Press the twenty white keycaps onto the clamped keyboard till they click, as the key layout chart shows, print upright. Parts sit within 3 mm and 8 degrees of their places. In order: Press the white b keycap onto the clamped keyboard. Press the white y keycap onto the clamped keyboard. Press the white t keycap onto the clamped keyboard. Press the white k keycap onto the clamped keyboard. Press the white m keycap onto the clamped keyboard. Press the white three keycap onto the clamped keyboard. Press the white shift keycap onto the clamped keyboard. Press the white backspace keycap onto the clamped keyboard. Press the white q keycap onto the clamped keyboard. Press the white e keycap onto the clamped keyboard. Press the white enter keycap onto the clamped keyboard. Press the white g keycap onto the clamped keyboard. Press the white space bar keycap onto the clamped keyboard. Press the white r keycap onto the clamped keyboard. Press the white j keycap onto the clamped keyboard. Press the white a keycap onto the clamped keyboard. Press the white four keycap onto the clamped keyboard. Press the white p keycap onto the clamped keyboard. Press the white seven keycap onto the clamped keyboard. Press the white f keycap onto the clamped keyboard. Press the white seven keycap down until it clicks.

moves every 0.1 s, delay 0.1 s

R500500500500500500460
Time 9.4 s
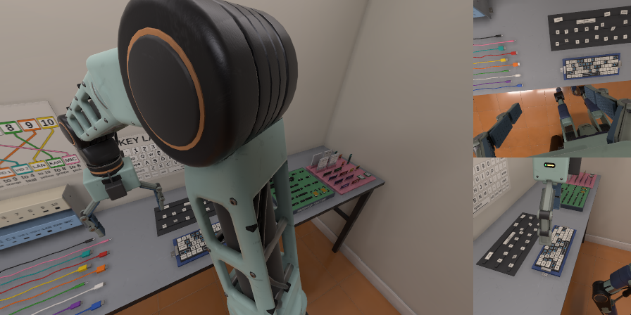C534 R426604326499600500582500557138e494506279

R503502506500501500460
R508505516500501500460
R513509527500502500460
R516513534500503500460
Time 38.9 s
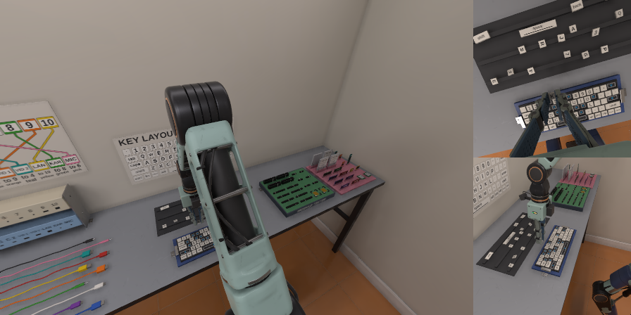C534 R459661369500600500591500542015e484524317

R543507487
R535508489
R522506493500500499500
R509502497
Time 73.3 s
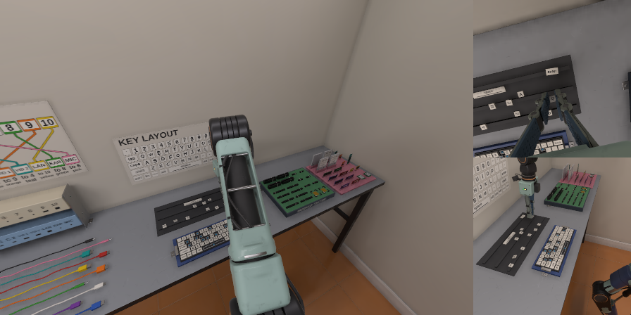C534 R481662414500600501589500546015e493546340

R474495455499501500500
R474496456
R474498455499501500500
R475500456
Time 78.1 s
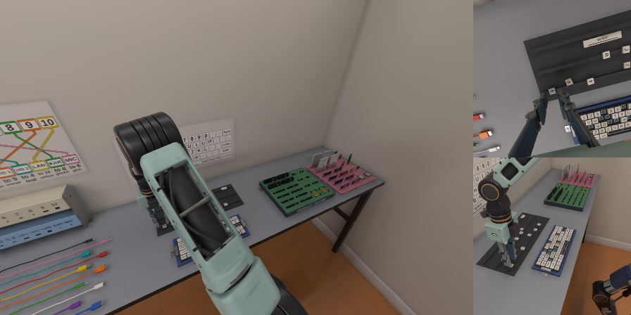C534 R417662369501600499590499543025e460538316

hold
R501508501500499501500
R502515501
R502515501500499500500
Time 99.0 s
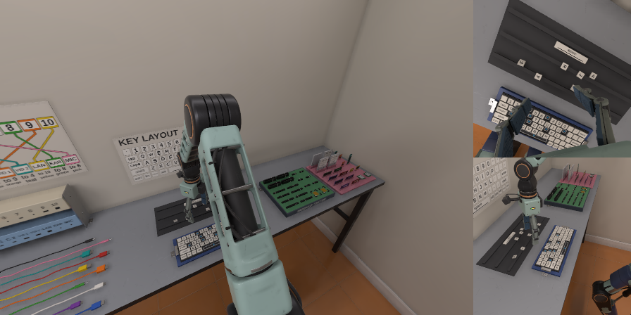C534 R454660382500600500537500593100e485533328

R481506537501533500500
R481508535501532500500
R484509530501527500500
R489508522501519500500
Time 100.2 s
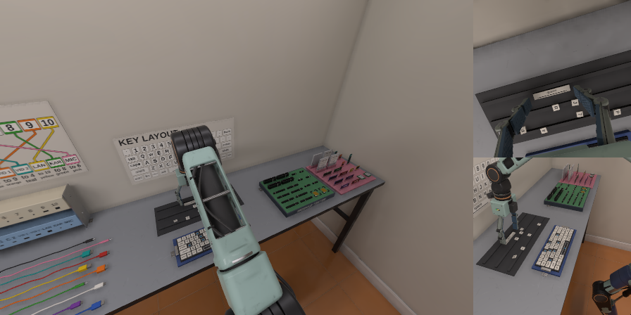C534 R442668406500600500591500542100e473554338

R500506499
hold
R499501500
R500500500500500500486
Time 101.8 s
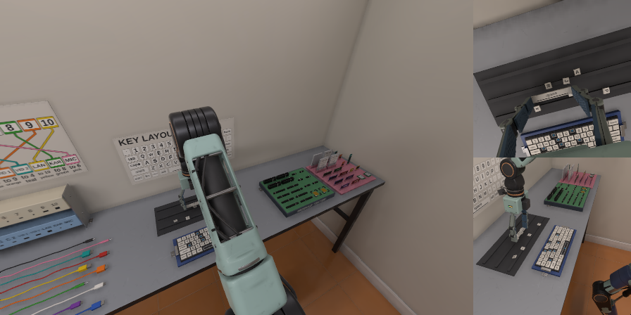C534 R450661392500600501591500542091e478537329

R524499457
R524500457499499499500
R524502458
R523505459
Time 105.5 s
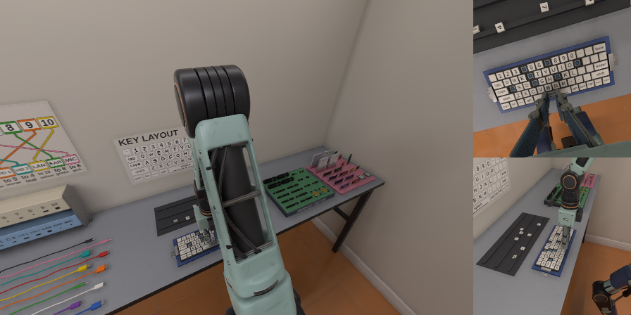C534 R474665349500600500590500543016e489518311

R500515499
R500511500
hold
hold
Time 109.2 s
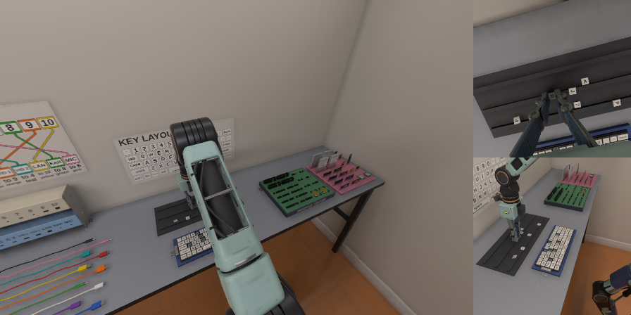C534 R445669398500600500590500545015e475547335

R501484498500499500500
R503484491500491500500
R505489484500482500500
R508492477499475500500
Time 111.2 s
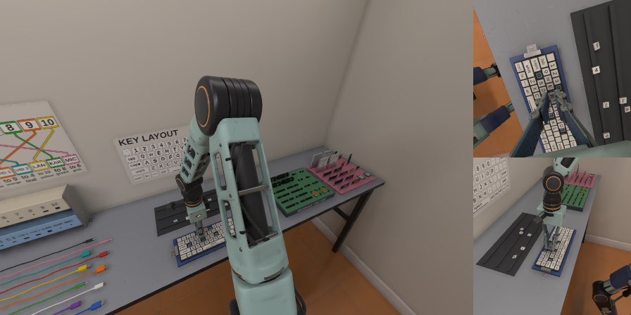C534 R460664358500600500457500590015e494523320

R500510500
R500508501
R500503500500500500510
R500501500500500500505
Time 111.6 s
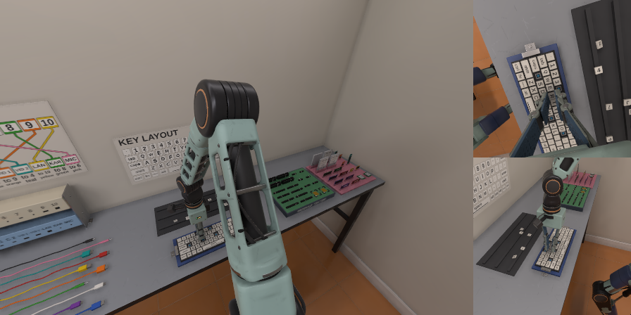C534 R460667358500600500457500590015e493525322

hold
hold
hold
hold
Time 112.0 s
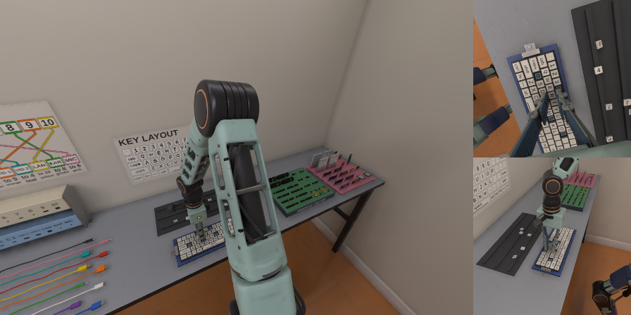C534 R460667358500600500457500590020e493525322

R500501500
R500498500
R500495500500500500488
R500495500
hold
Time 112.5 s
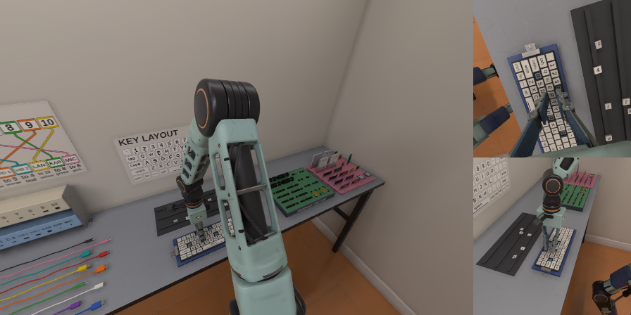C534 R460666358500600500457500590019e494524321

hold
R500501500
R500508500
R500515499
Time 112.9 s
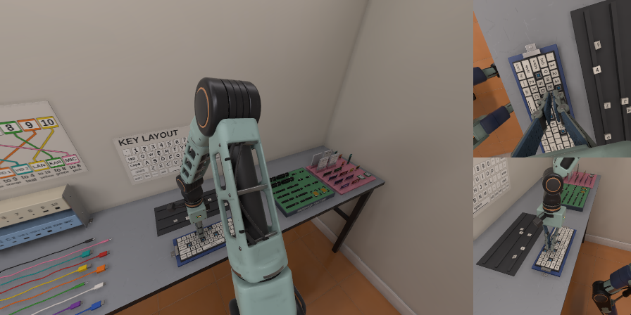C534 R460666358500600500457500590006e494524321

R500512499
hold
hold
R500500499
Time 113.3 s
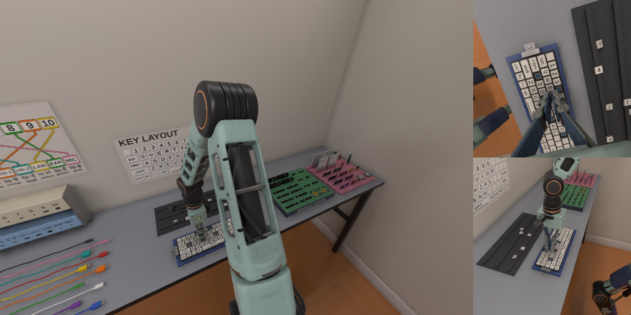C534 R460668358500600501457500590006e493525323

R500492501500501500519
R499487508500508500500
R499488516500517500500
R498491523500524500500
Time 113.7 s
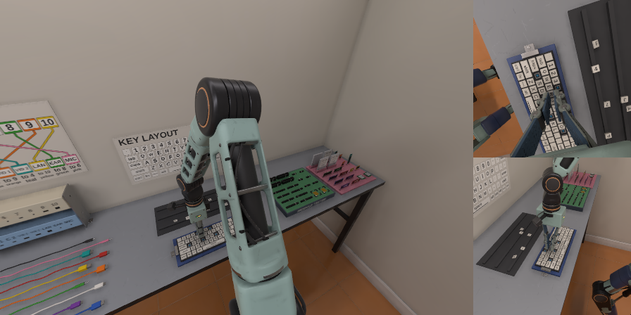C534 R460665359500600500462500592015e494524321

R497492527500528500500
R497492529500530500500
R498494529500530500500
R498495529501530499500
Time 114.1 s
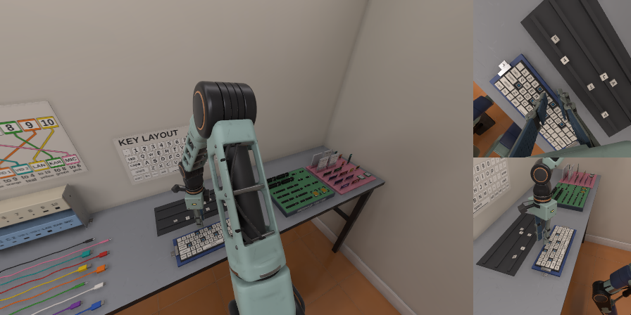C534 R459661370500600500501500600025e492526323

R497497529501530499500
R497499528500529500500
R498500529500530500500
R498501529501530500500
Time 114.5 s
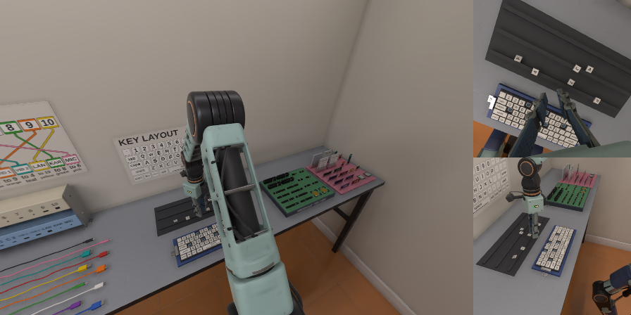C534 R458659383500600499545500589025e488530326

R497503529501530500500
R498505528501529500500
R498506528501528500500
R498506523501524500500
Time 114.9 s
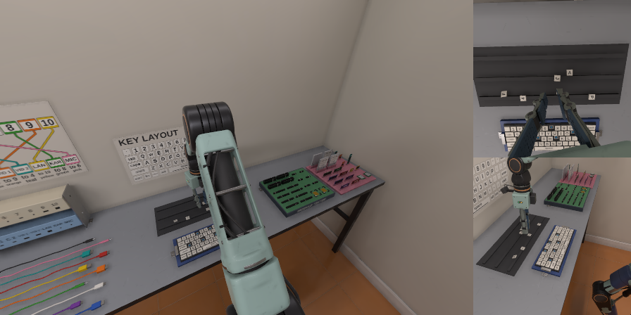C534 R457660396500600499580500559025e483538331

R499505517501518500500
R499503509501510500500
R499501503
hold
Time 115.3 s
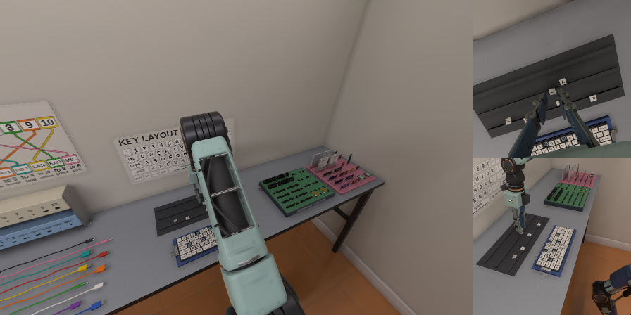C534 R456662403500600500594500535025e480544335

hold
R502508500
R502515500
R502516500
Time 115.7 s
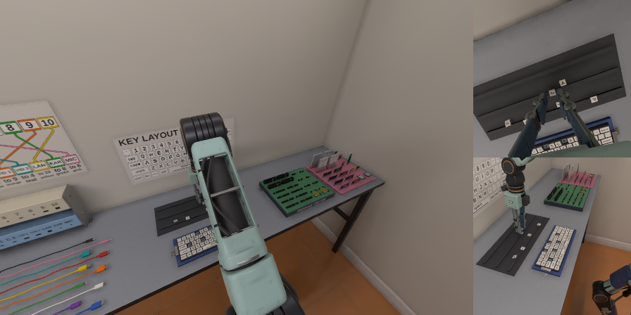C534 R456665403500600500594500535025e480544335

R500510500
R500505500
R500503500
hold
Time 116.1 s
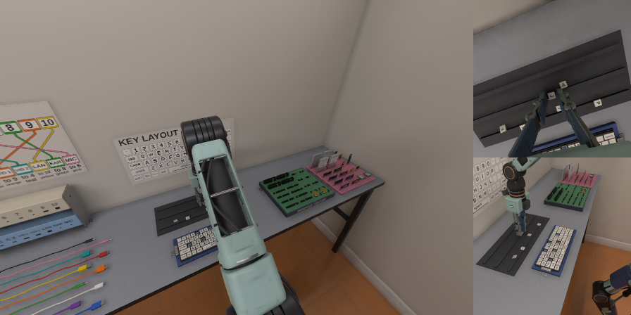C534 R456668403500600500594500535025e480547337

R500501500500500500486
hold
hold
hold
hold
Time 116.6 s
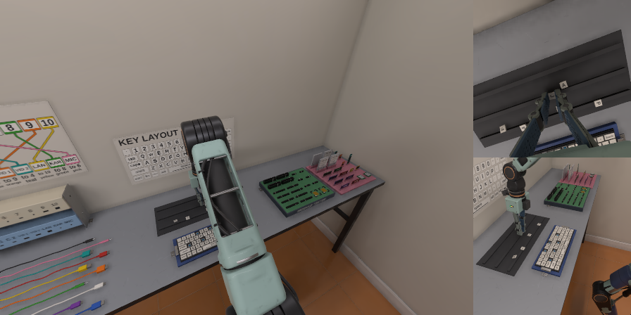C534 R456669403500600500594500535015e480547337

R500501500500500500494
hold
hold
R500492500
R501484499500499500500
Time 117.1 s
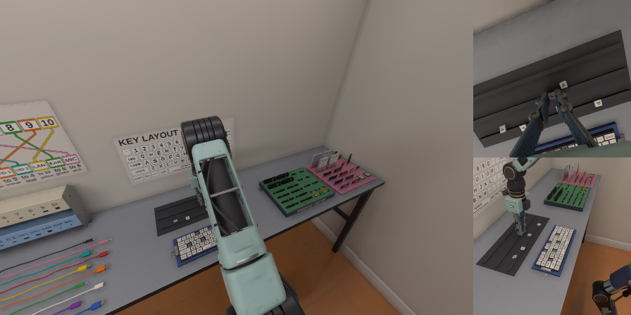C534 R456669403500600500594500535015e480547337

R504484493500492500500
R507489485499483500500
R509492479499476500500
R511493475500473500500
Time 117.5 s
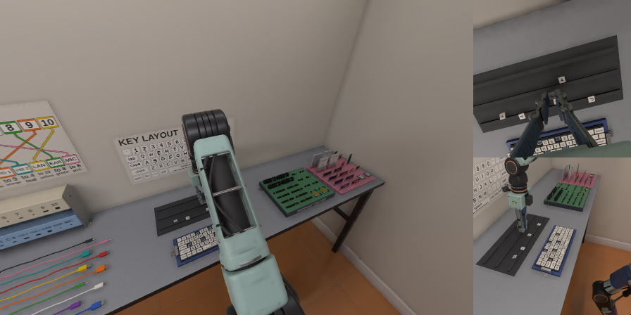C534 R458663400500600500588500547015e482541334

R512494472500470500500
R512495472499470500500
R512497473499471500500
R512499473499470500500
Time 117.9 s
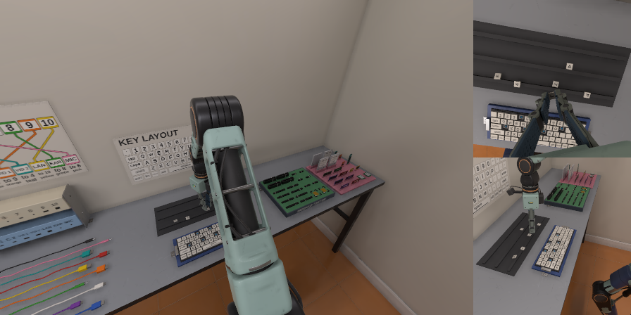C534 R463660389500600501560500580015e489532328

R512500473499470500500
R512501473499470500500
R512503473500470500500
R512504472499470500500
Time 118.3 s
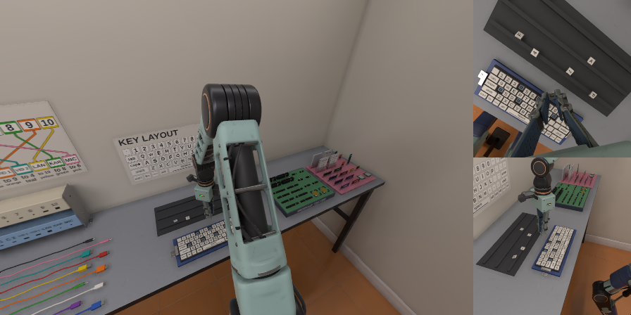C534 R469660377500600500518500598015e496526324

R512506472499470500500
R512507474499472500500
R510507478499476500500
R507506484500482500500
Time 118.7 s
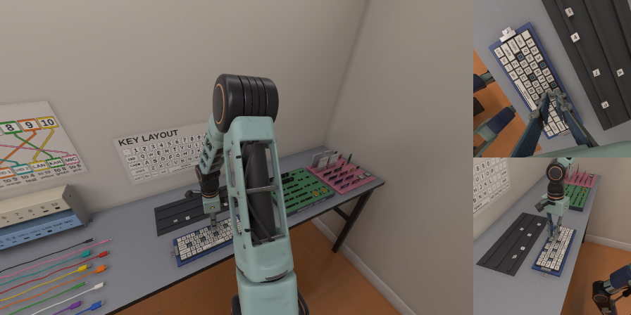C534 R474663364500600500473500596015e501522321

R503504492500491500500
R501501498
hold
R500500500500500500500
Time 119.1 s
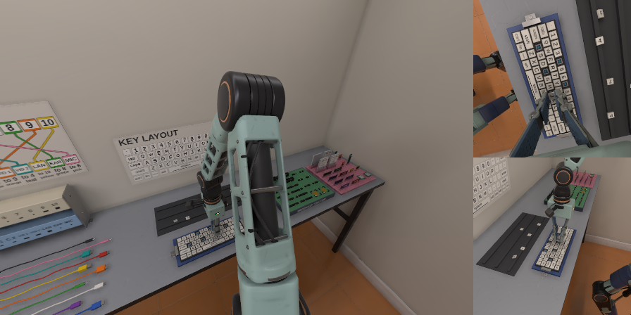C534 R476665360500600500457500590015e503522320

R500501500
R501505500
R501508500
R500507500
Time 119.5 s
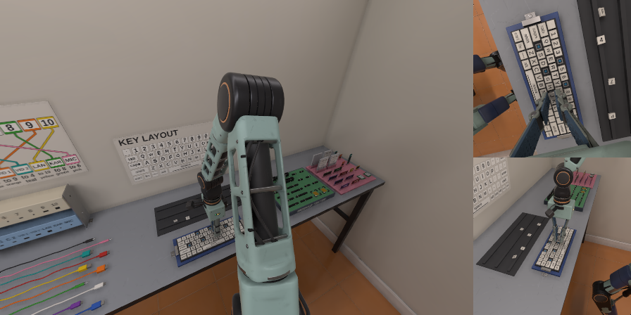C534 R476666360500600500457500590015e503522321

R500503500500500500510
R500501500500500500505
hold
hold
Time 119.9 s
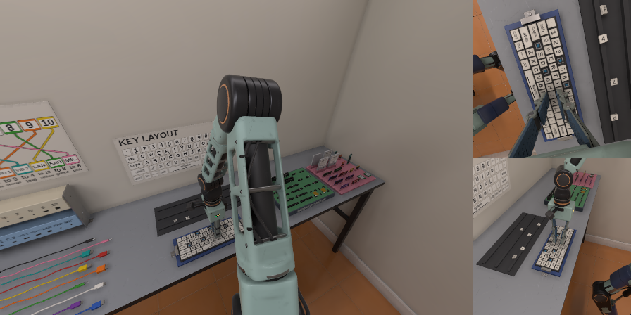C534 R476667360500600500457500590020e503523322

R500500500
R500497500
R500494500500500500488
hold
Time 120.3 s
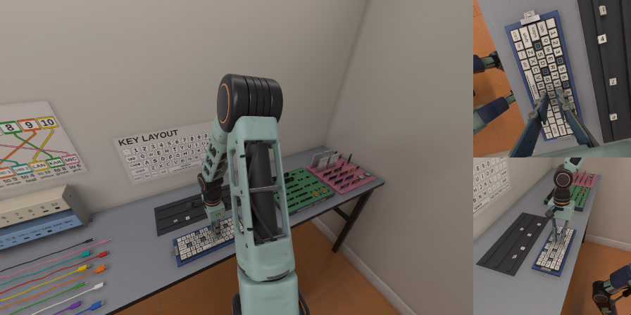C534 R476666360500600500457500590019e503523321

hold
R500500500
R500501500
R500508500
R500515499
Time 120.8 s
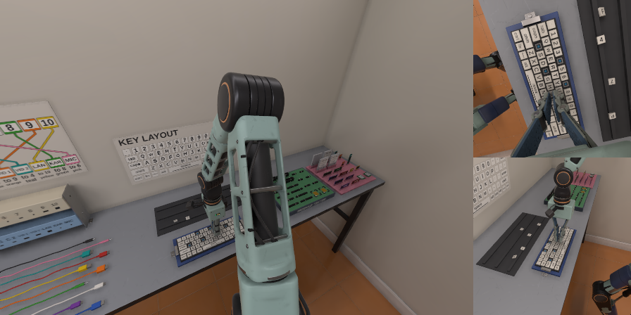C534 R476666360500600500457500590007e503522321

R500512499
hold
hold
R500500499
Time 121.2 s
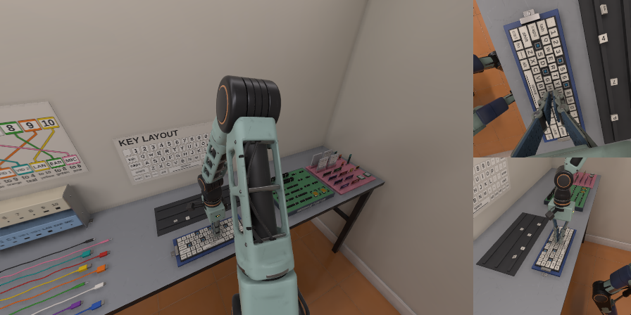C534 R476668361500600500457500590006e502524323

R500491501500501500519
R497487510500509500500
R494488521500518500500
R491491531500526500500
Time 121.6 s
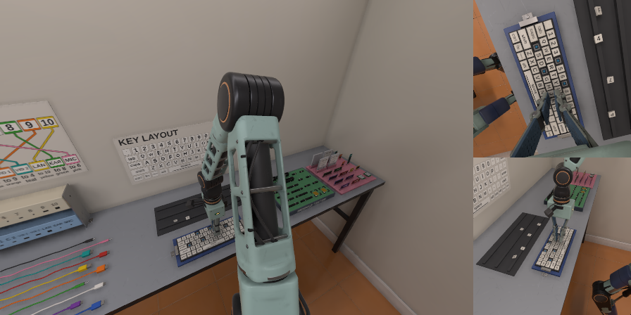C534 R476664362500600500462500593018e503522321

R490491535500530499500
R490493537500532499500
R489495538501532500500
R490497538501533500500
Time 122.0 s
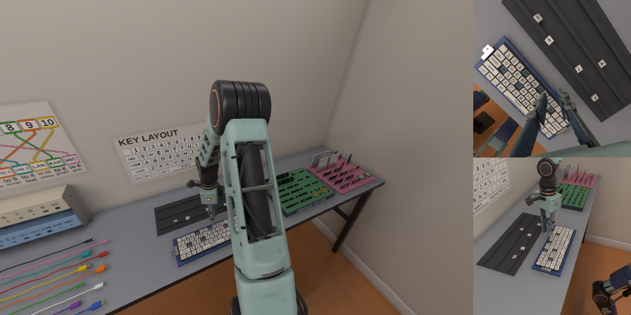C534 R471661376501600500505500600025e498526325

R490499538501533500500
R490501537501532500500
R489503538501532500500
R489505537501532500500
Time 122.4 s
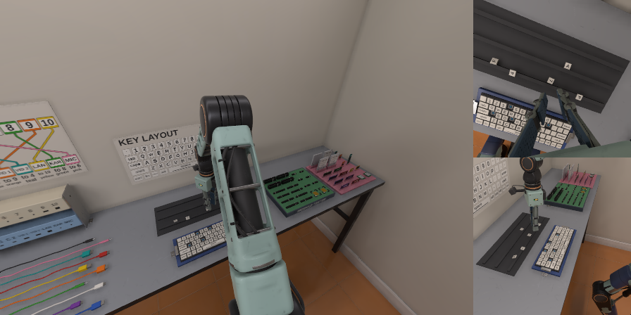C534 R467660393500600500553500585025e491534331

R490507536501531500500
R492507530501526500500
R494507522501519500500
R497504512501511500500
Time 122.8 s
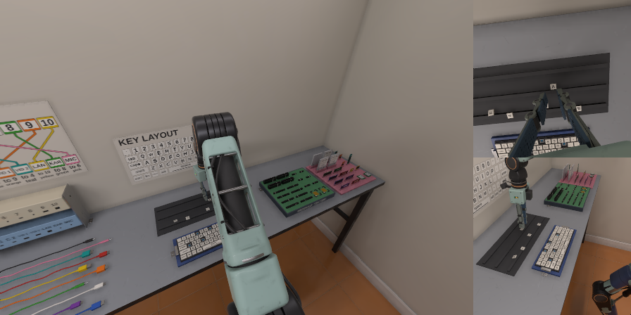C534 R462662408500600499585500553025e485546338

R499501504
hold
hold
R500510500500500500500
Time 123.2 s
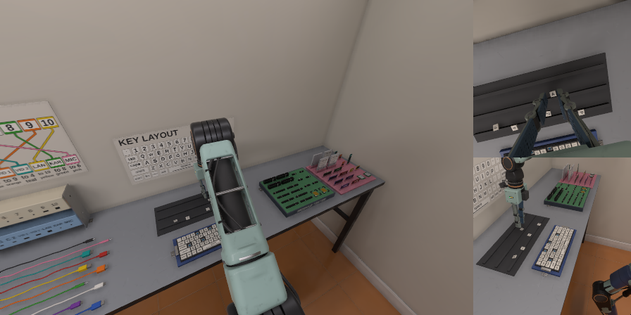C534 R461663412500600500590500544025e484549340

R501518500500501500500
R501518500
R501511500
R500506500
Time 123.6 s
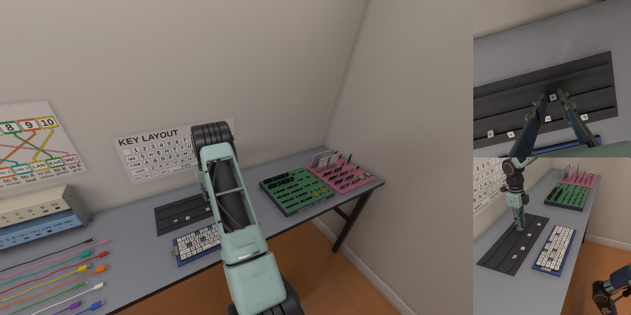C534 R462669412500600500590500544025e483552341

hold
R499501500500500500490
R499501500500500500490
R500501500500500500490
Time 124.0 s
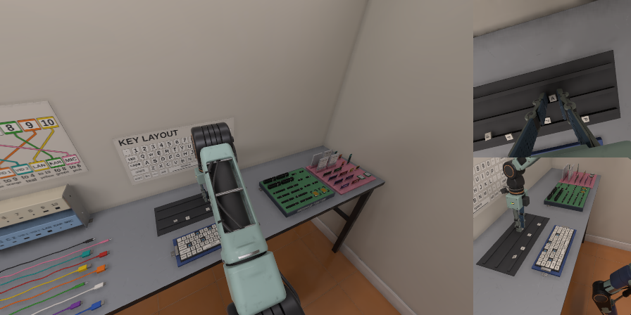C534 R462670412500600500590500544025e483553342

R501501501500500500492
hold
hold
R500499500500500500494
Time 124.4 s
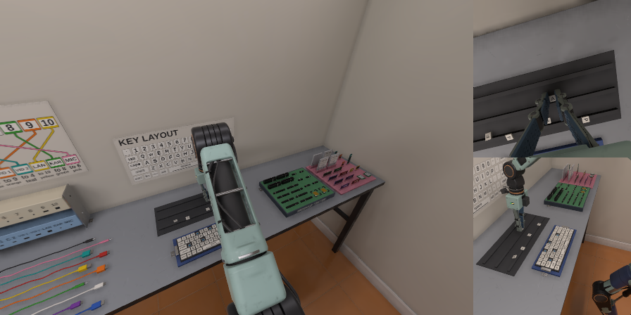C534 R462670412500600500590500544015e483553342

R500488500
R499478498
R497480487
R495488475
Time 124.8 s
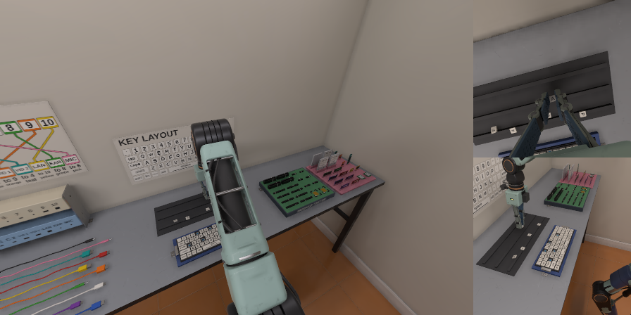C534 R461664411500600500590500544015e484550340

R493491464
R491492457
R491494454
R491496455
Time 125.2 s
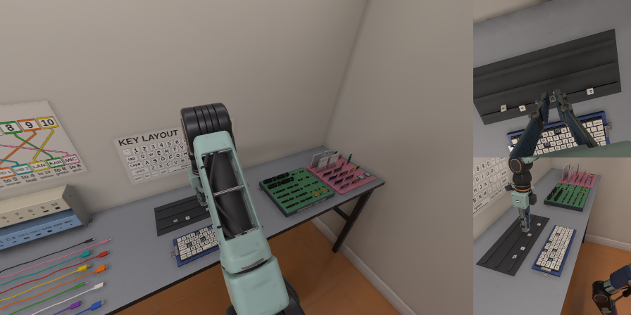C534 R458661394500600501590500544015e482538331

R490497454
R491499454
R491502455
R491504455
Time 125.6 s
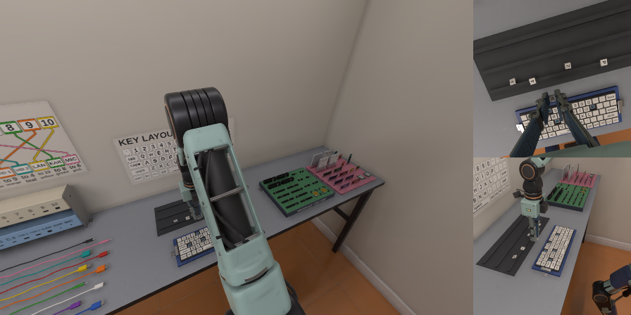C534 R455660376500600501590500544015e481528320

R491506454499501499500
R491507455
R493507464
R495507473
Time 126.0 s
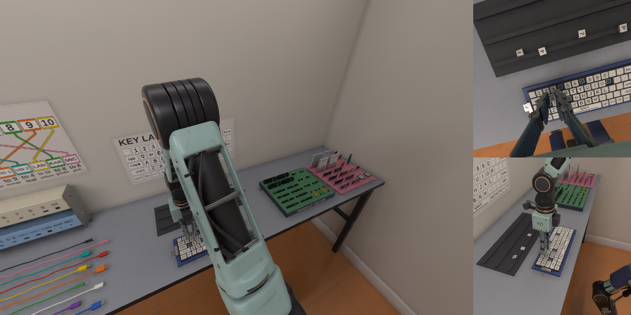C534 R450663354501600500590499543015e478523311

R497504486
hold
hold
hold
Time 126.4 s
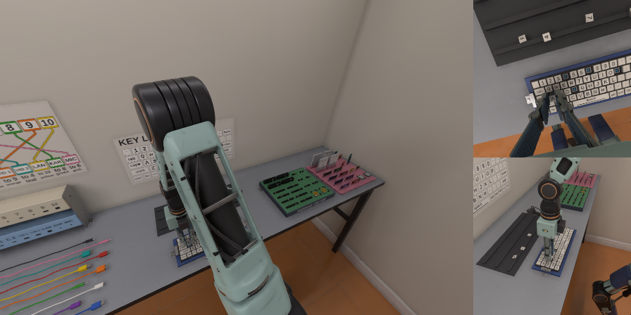C534 R449664349500600500590500543015e476522309

R500505500
R500509500
R500508500
R500503500501500500510
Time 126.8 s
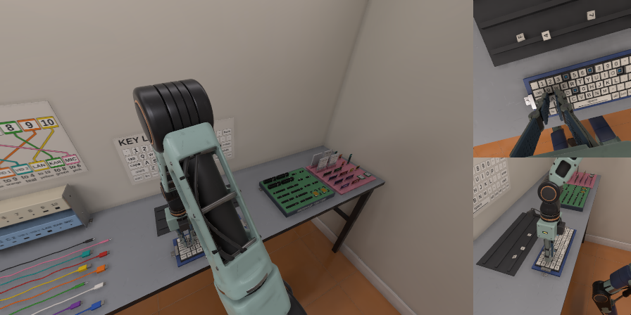C534 R449667349501600499590500543015e475523310

R500501500501500500505
hold
hold
R500500500
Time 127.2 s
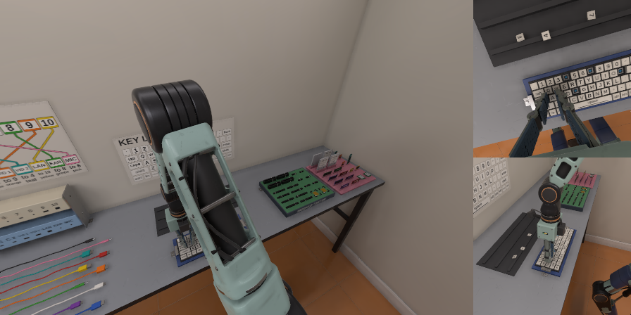C534 R449667349501600500590499543020e475523310

R501497498
R502494495499500500488
R502495496
hold
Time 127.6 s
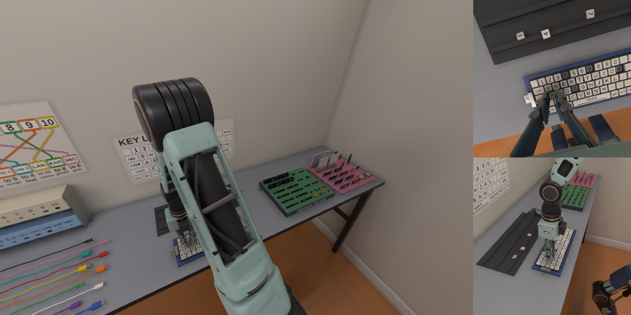C534 R450666348501600500590500543009e476522309

hold
R500502500
R500509500
R500515500
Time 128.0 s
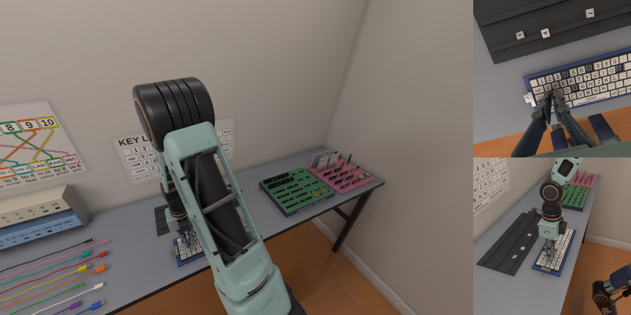C534 R450666348500600500590500543007e476522309

R500511500
hold
R501509500500500500500
hold
